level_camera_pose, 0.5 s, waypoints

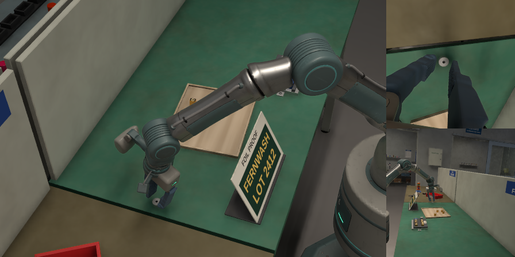R -135 1185 962, -15 98 16, -72 -22 66, 31. Base. Camera 1225, -2 70 71, 100 3 0
R466796490485598516428478566031 B500500500

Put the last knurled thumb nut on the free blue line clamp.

R466802491483597516427477564031
